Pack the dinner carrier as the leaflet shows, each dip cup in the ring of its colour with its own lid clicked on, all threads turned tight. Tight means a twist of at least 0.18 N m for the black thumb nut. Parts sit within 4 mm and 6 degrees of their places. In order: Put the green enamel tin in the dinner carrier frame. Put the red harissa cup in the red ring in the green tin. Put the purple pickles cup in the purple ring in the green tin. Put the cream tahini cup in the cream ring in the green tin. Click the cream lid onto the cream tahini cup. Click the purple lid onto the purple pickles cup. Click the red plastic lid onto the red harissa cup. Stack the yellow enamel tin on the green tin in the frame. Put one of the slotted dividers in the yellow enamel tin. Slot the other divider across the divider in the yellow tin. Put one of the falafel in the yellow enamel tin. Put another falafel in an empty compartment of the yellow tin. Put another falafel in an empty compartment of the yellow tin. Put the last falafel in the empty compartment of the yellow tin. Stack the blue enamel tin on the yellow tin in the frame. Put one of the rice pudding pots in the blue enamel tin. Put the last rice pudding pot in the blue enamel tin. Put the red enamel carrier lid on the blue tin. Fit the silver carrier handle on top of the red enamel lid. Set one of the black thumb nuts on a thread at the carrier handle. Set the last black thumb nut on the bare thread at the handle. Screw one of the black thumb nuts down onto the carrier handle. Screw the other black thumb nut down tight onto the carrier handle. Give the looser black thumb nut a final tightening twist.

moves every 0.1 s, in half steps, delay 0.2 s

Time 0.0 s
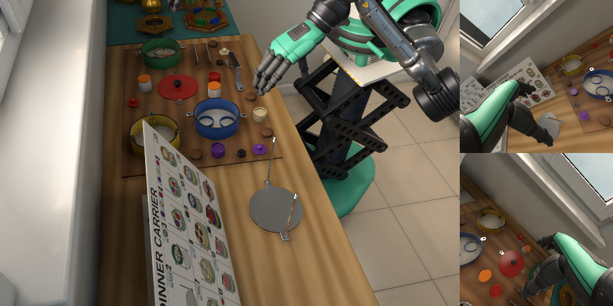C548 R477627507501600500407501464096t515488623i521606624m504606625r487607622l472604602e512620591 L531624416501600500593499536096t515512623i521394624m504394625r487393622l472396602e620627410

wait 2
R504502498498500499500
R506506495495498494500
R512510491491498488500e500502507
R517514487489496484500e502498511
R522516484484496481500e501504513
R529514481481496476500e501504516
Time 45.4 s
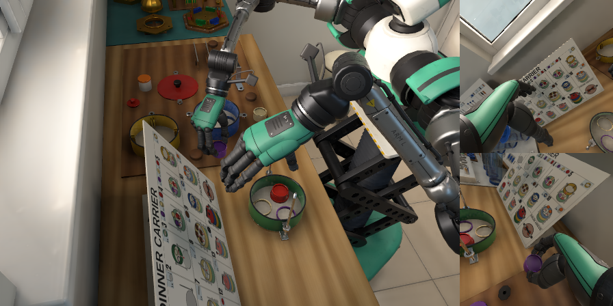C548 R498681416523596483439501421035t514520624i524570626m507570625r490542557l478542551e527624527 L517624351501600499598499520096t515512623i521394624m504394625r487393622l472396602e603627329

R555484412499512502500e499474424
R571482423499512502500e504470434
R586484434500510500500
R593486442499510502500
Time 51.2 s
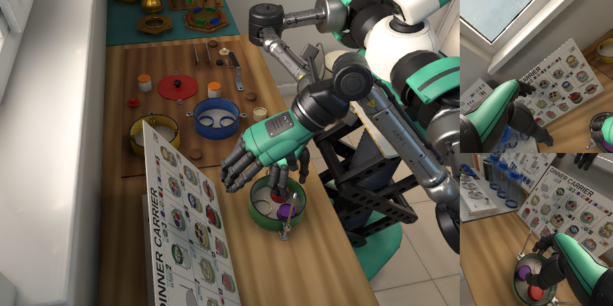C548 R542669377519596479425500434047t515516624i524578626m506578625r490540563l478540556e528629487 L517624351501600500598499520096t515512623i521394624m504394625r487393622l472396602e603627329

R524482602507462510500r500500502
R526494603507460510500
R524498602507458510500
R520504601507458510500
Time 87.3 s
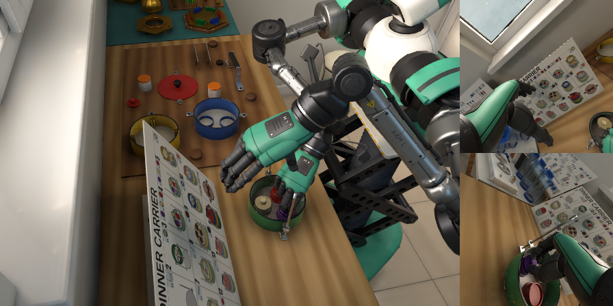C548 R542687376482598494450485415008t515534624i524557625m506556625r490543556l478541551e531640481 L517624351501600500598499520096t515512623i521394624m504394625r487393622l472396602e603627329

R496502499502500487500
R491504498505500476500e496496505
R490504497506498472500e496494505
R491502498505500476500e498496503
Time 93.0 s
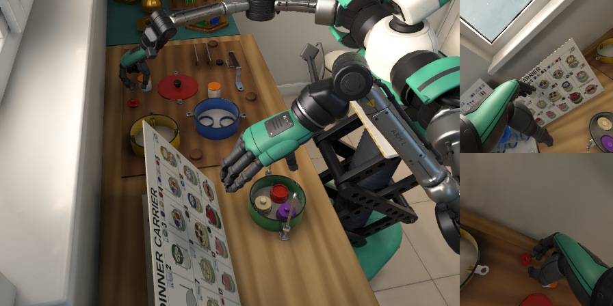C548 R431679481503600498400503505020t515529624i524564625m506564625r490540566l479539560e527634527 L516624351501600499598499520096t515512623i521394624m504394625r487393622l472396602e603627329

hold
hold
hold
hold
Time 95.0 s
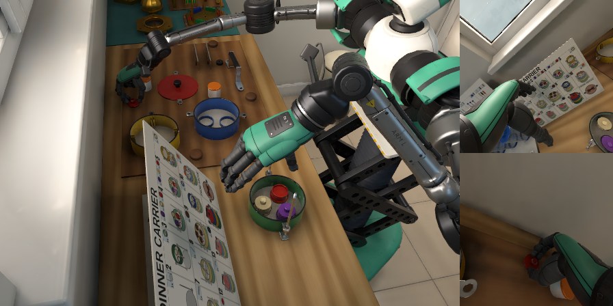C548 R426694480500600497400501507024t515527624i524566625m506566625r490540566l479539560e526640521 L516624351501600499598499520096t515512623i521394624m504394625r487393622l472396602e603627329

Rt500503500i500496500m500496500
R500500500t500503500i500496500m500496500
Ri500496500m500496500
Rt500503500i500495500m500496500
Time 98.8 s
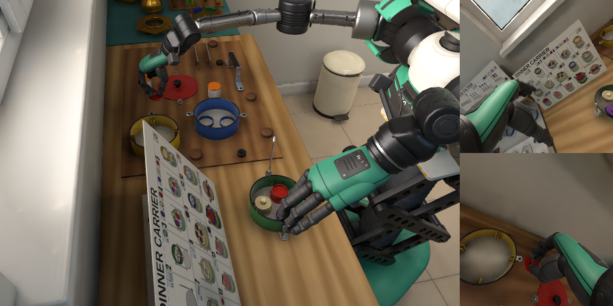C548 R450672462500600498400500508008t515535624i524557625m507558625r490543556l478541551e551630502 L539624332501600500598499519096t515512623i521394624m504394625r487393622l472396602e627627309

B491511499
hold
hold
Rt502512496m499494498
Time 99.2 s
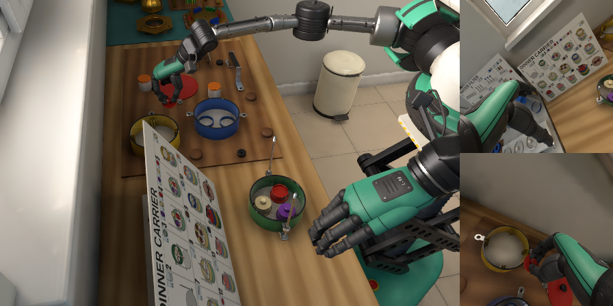C548 R461671453500600498400500508008t515535624i524557625m507558625r490543556l478541551e560630494 L550624323500600500598500519096t515512623i521394624m504394625r487393622l472396602e636627302

hold
hold
R519490481500504500500
R533484462500506500500
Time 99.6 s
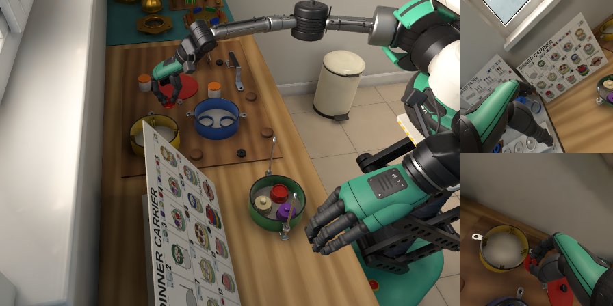C548 R460672454501600497400501508008t515535624i524557625m506557625r490543556l478541551e560630495 L549624325501600499598499519096t515512623i521394624m504394625r487393622l472396602e635627302

R551476441500510500500
R563470427500512500500
R572464419500514500500
R576464417500514500500e498480486
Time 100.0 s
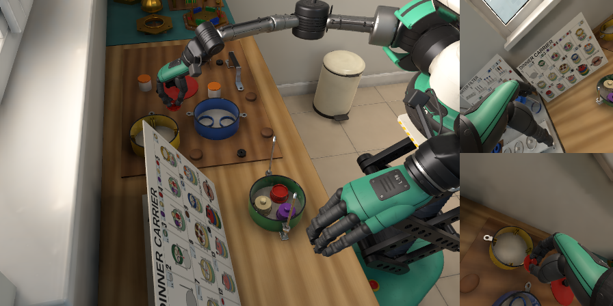C548 R466669447500600497401501512008t516535624i524557625m506557625r490543556l478541551e560630496 L549624324501600499598499519096t515512623i521394624m504394625r487393622l472396602e636627302

R577466420501516498500
R578468421501514498500
R580468422501514498500
R582468426500514500500
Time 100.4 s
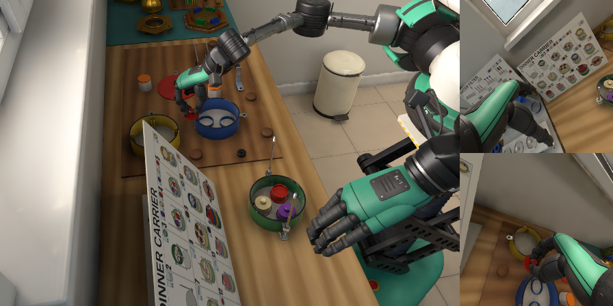C548 R481663432500600497402500522008t516535624i524557625m506557625r490543556l478541551e560627494 L549624324501600500598499519096t515512623i521394624m504394625r487393622l472396602e635627302

R585468428498514499500
R590468432498512499500e498480462
R592470436501512498500e501478458
R593470437501510498500e502470454
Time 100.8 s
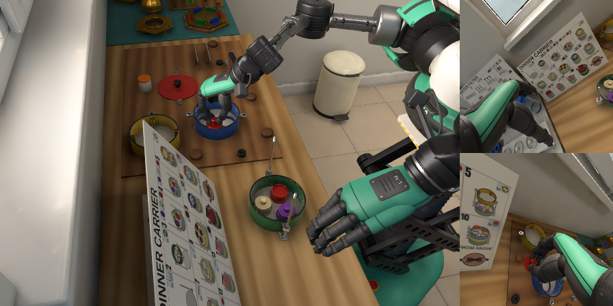C548 R495657419499600498405500530008t516535624i524557625m506557625r490543556l478541551e559624487 L549624324501600499598499519096t515512623i521394624m504394625r487393622l472396602e635627302

R595472438500510497500e508448456
R594474440500512497500e513434455
R593470442500512500500e521422448
R596476441501512498500e526426445
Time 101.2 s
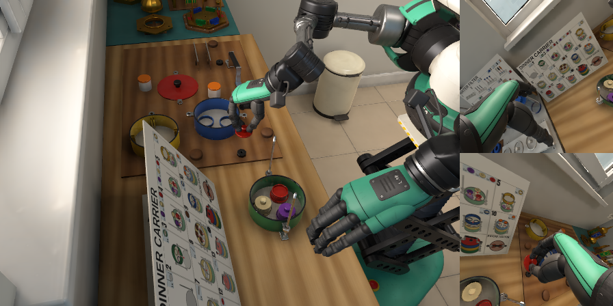C548 R516651405500600497408501538008t516535624i524557625m506557625r490543556l478541551e559618479 L549624324501600499598499519096t515512623i521394624m504394625r487393622l472396602e635627302

R590496445501510498500e530432445 Le500498500
R581526451500508497500e532442447
R553570469500506497500e517478463
R522590484e502508477
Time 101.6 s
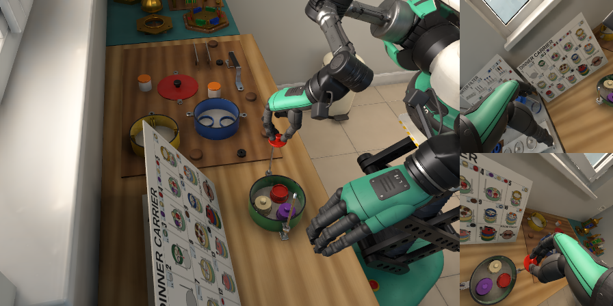C548 R534647393499600498411500546008t516535624i524557625m506557625r490543556l478541551e564603468 L549624324500600499598500519096t515512623i521394624m504394625r487393622l472396602e636626302

R504612498
R500610500500500500500
R499592502
R500568500
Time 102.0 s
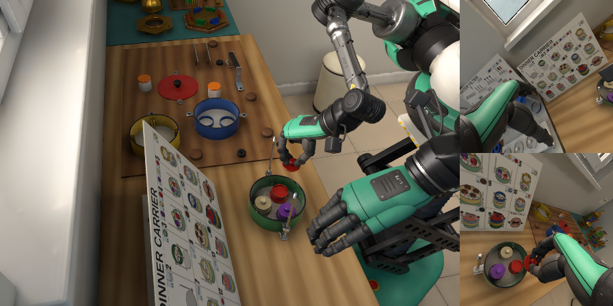C548 R541664389500600498413501549008t516535624i524557625m506557625r490543556l478541551e566603463 L549624324501600500598499519096t515512623i521394624m504394625r487393622l472396602e636626302

R502536501
hold
hold
hold
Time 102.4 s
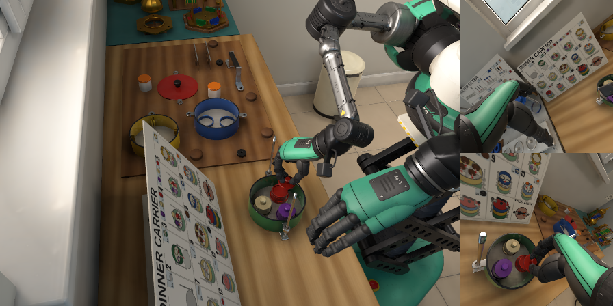C548 R541679389500600498413501549008t516535624i524557625m506557625r490543556l478541551e564611461 L549624324501600500598499519096t515512623i521394624m504394625r487393622l472396602e636626302

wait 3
Rt500512496i498493497
hold
R499500502
hold
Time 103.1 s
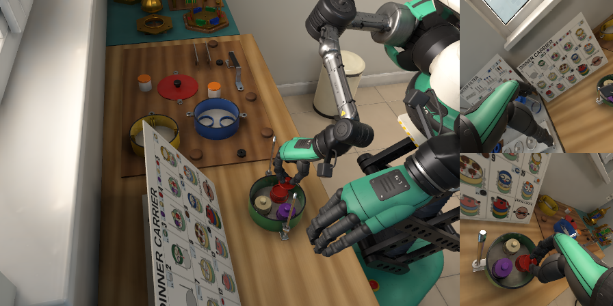C548 R541679389500600498413501549008t515535624i524557625m506557625r490543556l478541551e564611461 L549624324501600500598499519096t515512623i521394624m504394625r487393622l472396602e636626302

hold
hold
R495504504506500502500
R491512506512500504500
R489524504521500505500
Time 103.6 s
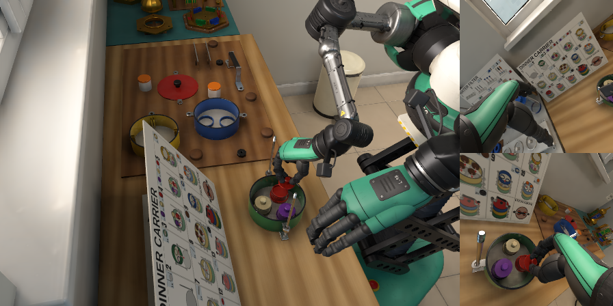C548 R541679389500600498413501549008t515535624i524557625m506557625r490543556l478541551e564611462 L549624324501600499598499519096t515512623i521394624m504394625r487393622l472396602e636626302

R490532503525500506500e505536459
R493532500524500505500e504542464
R498528499516500505500e504536471
R500518497509500504500e503526482
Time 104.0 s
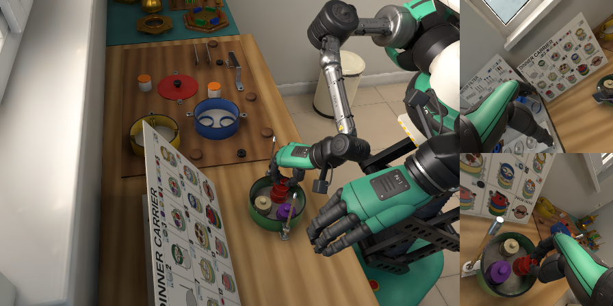C548 R539683391497599510413492548008t515535624i524557625m506557625r490543556l478541551e565614456 L549624324501600499598499519096t515512623i521394624m504394625r487393622l472396602e636626302

R503512500e499522494
R502506497e498520496
R502502494e500516497
R503500492e500516493
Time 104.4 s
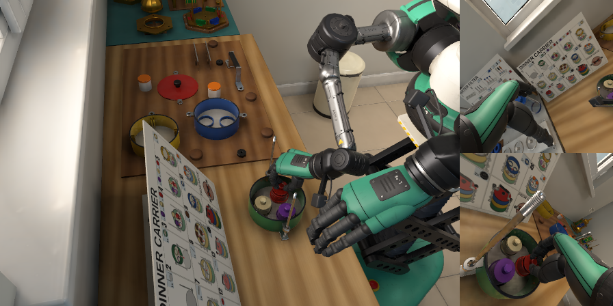C548 R539688390494598518413486547008t515535624i524557625m506557625r490543556l478541551e565620452 L549624324501600499598499519096t515512623i521394624m504394625r487393622l472396602e635627302

R501500496e499514502
R500502500494500498500e494506511
R499504504485500497500e489496524
R498504509476500495500
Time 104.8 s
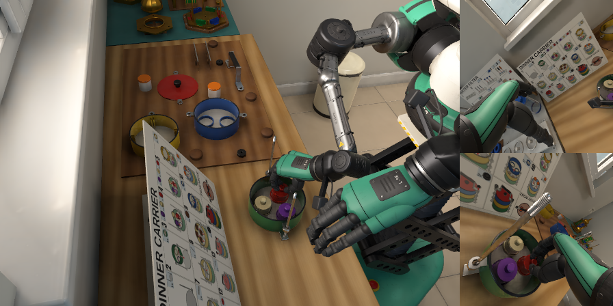C548 R539688389494598518413486547008t515535624i524557625m506557625r490543556l478541551e565623452 L549624324501600500598499519096t515512623i521394624m504394625r487393622l472396602e636627302

R499504512473500493500
R497504510478500493500
R500504507484500495500
R500512503
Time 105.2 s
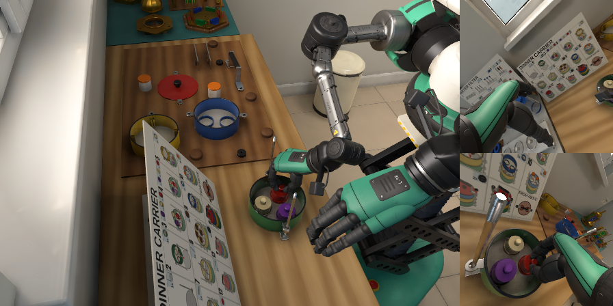C548 R539689390498600503413497549008t515535624i524557625m506557625r490543556l478541551e562623459 L549624324501600500598499519096t515512623i521394624m504394625r487393622l472396602e635627302

R500520503
R499528502
R499532502
hold
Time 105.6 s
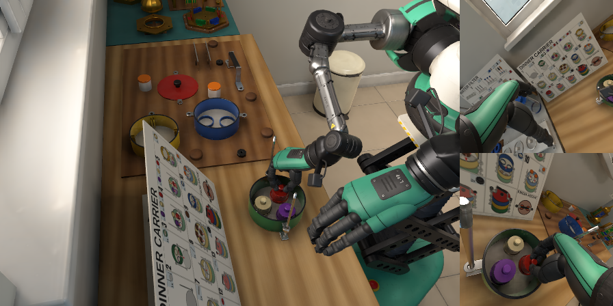C548 R539689391499600497413501549007t515535624i524557625m506557625r490543556l478541551e561624464 L550624324501600499598500519096t515512623i521394624m504394625r487393622l472396602e635627302

hold
R502532501
hold
hold
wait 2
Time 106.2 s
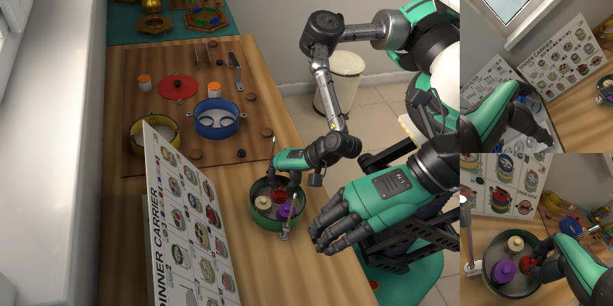C548 R539689391499600497413500549008t515534623i524557624m506557624r490543556l478541551e561624464 L550624324500600499598500519096t515512623i521394624m504394625r487393622l472396602e635627302

R502516501t501506498i499497499m500497499e502498494
R502502501t499500500i500499500m500499500
R500500500t500499500i500501500m500501500
Rt500498500i500502500m500502500
R503500500t500498500i500503500m500503500
Rt500498500m500503500
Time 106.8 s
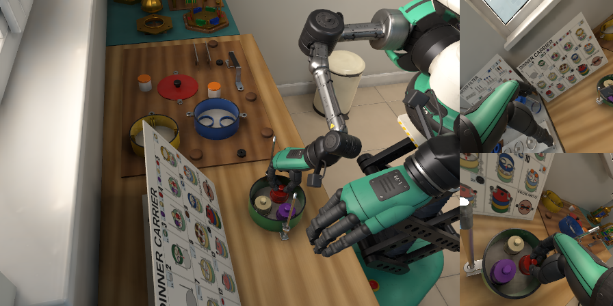C548 R538689391500600497413501549009t515533624i524558625m506557625r490543556l478541551e561623464 L549624324501600500598499519096t515512623i521394624m504394625r487393622l472396602e635627302

R500500500t500498500i500502500
R499496502t500499500
R499476502499500502500
R502452501i500501500m500502500r500499502l500499501
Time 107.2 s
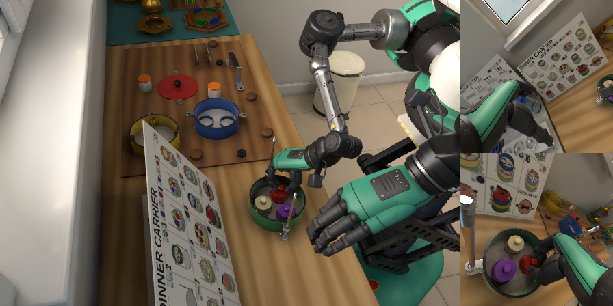C548 R539689391500600498413501549015t515531624i524561625m506561625r490543556l478541551e561623463 L549624324501600500598499519096t515512623i521394624m504394625r487393622l472396602e636627302

R502422501499500502500i500502500m500503500r500498504l500499503
R502404501t500499501r500496505e506450509
R500392500i500502501r500498506l501499505e510440507
R497392500500498500500m500501501r500500504e515430506
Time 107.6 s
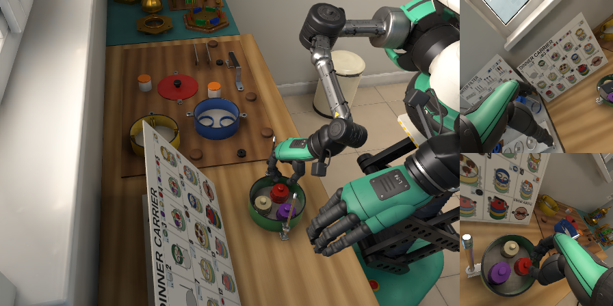C548 R539681391499600497413500549017t515531624i524562625m506562625r490542558l478541552e561619465 L549624324501600500598499519096t515512623i521394624m504394625r487393622l472396602e636627302

R480400510500492503500r500501503l500500503e513436519
R459414522501484506500r500500502l500500502e510448537
R434444539502476507500r500500502l500500502
R416466547502468507500r500500502
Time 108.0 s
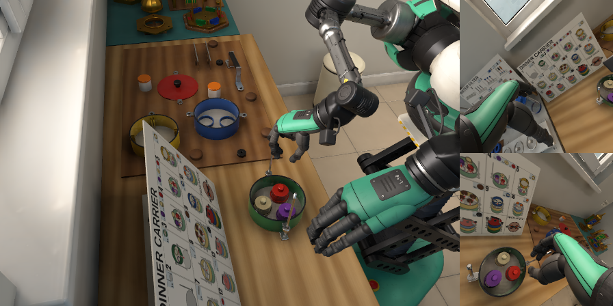C548 R536658392497600497411499546020t515530625i524564626m506564625r490541564l478540557e564606467 L550624324501600500598500519096t515512623i521394624m504394625r487393622l472396602e636626302

R408482551503464510500
R412484549502466511500
R426488543501472508500l501499501
R446490532501478506500
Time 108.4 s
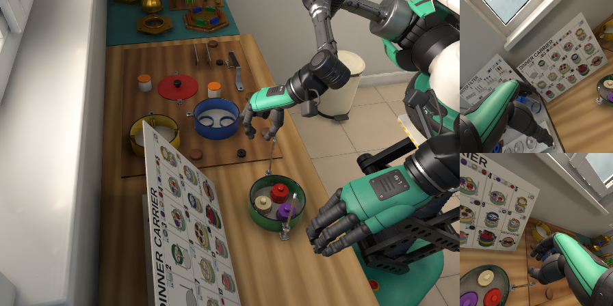C548 R522651399494600498404495528020t515530625i524564626m506564626r490541566l478540559e563604479 L549624324501600500598499519096t515512623i521394624m504394625r487393622l472396602e635627302

R470496517
R488498506500496503500
hold
hold
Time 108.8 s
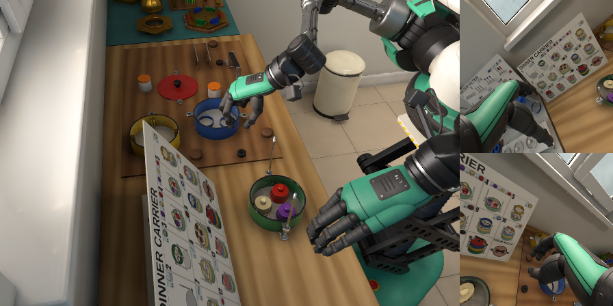C548 R510649406490599497401490512020t515530625i524564626m506564626r490541566l479539560e563605488 L549624324501600499598499519096t515512623i521394624m504394625r487393622l472396602e635627302

R503500500
Rt500498500i500502500
Rt500490502i500512502m500507501r500500503l500500501
Rt500476502i499527502m500518502r499501525l501498514
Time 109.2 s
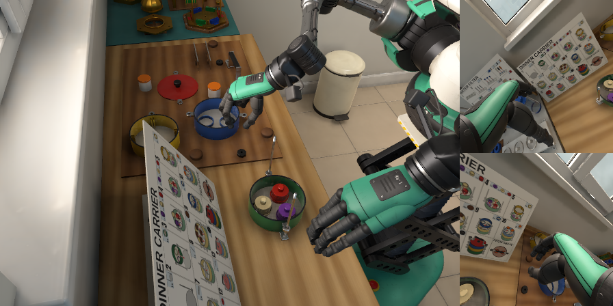C548 R510649406489599497401489512020t515530625i524564626m506564626r490541566l479539560e563605488 L549624324501600499598499519096t515512623i521394624m504394625r487393622l472396602e635627302

Rt501468500i498532500m499533501r496526551l499510538
Rt501468497i497529497m498534499r497559550l494540546
Ri498517496r498564529l491561530
Rm499511498r501538506l494552507
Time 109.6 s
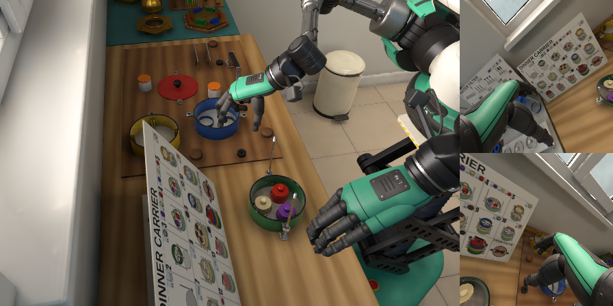C548 R510649406489599497401489513074t515503626i523594627m505589628r488550606l479540587e563605488 L549624324501600499598499519096t515512623i521394624m504394625r487393622l472396602e635627302

Rr501514498l499527495
Rr500506499l501511495
R492504507499496502500t500509501i500495500m500495499r500497499l501491504
R481512519499488504500t500515502i500489501m500489500r500489500l500491504
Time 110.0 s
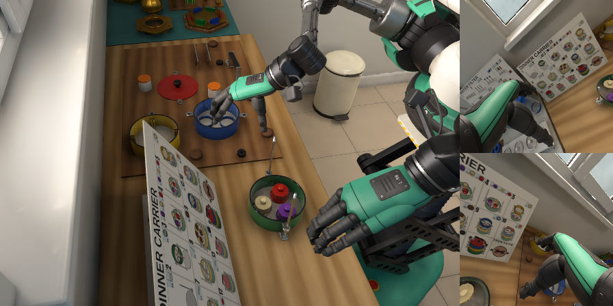C548 R510649406489599497401489513096t515488623i521604625m504606625r488602622l472599605e563605488 L549624324501600499598499519096t515512623i521394624m504394625r487393622l472396602e635627302

R464522535501480506500t499515501i500490500m500488500l500491504
R450530550500470507500t499512500i500494499m500487500r500488500l500492501
R442536559498466509500t500510500i500494499m500488500r500488500l500488501
R439540562499462512500t500511500i500490500m500488500r500488500l500488500
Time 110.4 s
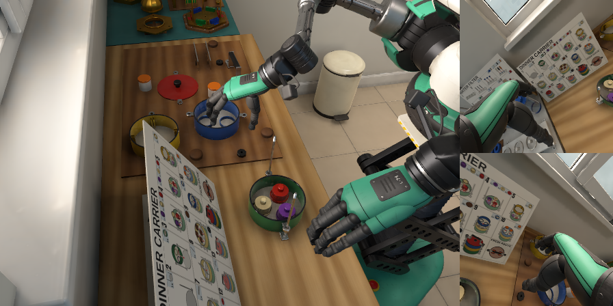C548 R506651409487599496401487505079t515501625i521593627m504596625r488594622l473592608e563607493 L549624324501600500598499519096t515512623i521394624m504394625r487393622l472396602e635627302

R438540561499462512500t500511500i500489500m500488500r500488500l500489500
R438540561499462512500t500510500i500489500m500488500r500488500l500489500
R439540562497464510500t500509500i500489500m500488500r500488500l500495500e518530553
R439540562497464510500t500509500i500488500m500489500r500495500l500495500e516524542
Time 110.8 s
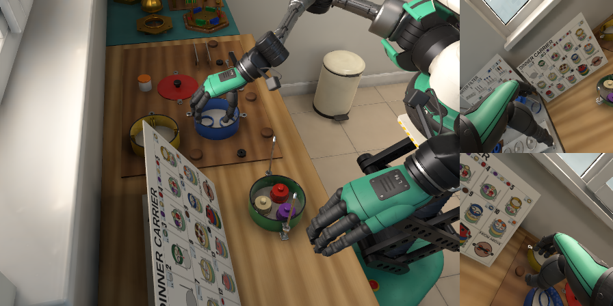C548 R494659421482598492404480481053t515514625i521583626m504581625r488580622l473577609e565615507 L549624324501600500598499519096t515512623i521394624m504394625r487393622l472396602e635627302

R438540561497462510500t500503500i500494500m500495500r500495500e512528531
R438542561496462509500t500504500i500494500m500496500r500497500
R439540562496464509500t500502499i500497499m500499500
R440534558496464509500t501508498i500495499m500498499
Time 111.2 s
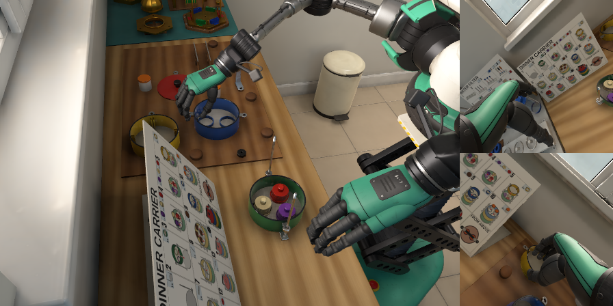C548 R480668434478596484415473454030t515524625i521570626m504568625r488569622l473569609e568620516 L549624324501600499598499519096t515512623i521394624m504394625r487393622l472396602e636626302

R446530552497468510500t500502500i500498500m500499500
R456526542496474509500t500505499i500497500m500499500e492564484
R470518530498480506500t500498501i500501501
R485510514i500501500
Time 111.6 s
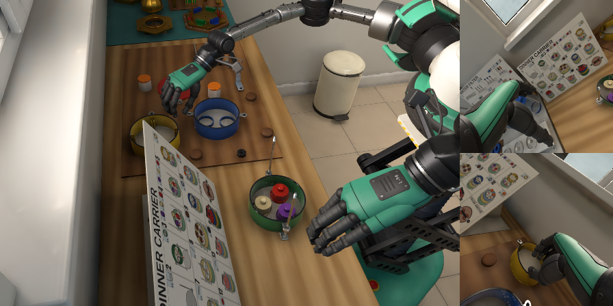C548 R469674444477594477428467439022t515529624i521566625m504566625r488567622l473569609e568630517 L549624324501600499598499519096t515512623i521394624m504394625r487393622l472396602e636627302

R496500502500496503500t500498501
hold
hold
hold
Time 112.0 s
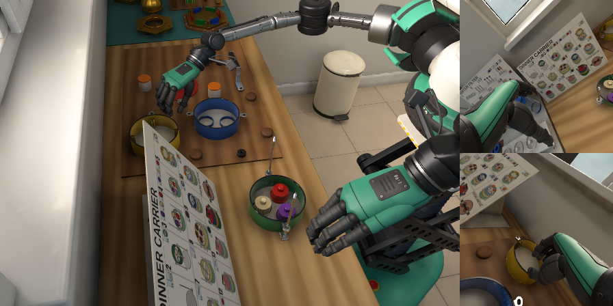C548 R465676447476593474434465434024t515527625i521566625m504566625r488567622l473569609e567636514 L549624324501600499598499519096t515512623i521394624m504394625r487393622l472396602e635627302

hold
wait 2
R498522503498498499500
R496544505500496497500
R496564505500496497500
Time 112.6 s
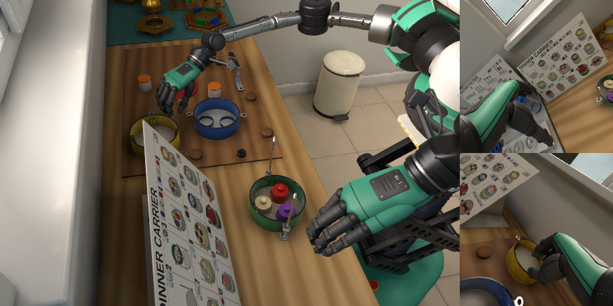C548 R465676447476593474434464434024t515528625i521566625m504566625r488567622l473569609e567636514 L549624324501600499598499519096t515512623i521394624m504394625r487393622l472396602e635627302

R499562502
R502554501
R500538500500500500500
R500520500
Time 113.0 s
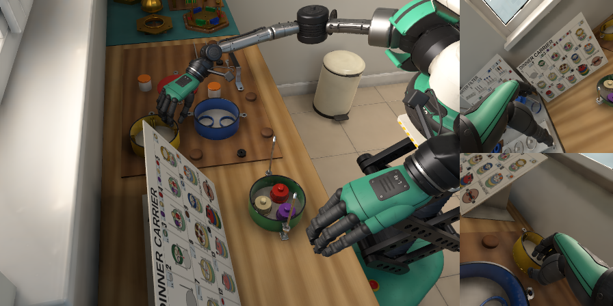C548 R465689448478594473435465432024t515528625i521566625m504566625r488567622l473569609e566642512 L549624324501600499598499519096t515512623i521394624m504394625r487393622l472396602e635627302

hold
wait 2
Rt500506500i500495500m500495500r500495500l500495500
hold
Rt500506500i500495500m500495500r500495500l500495500
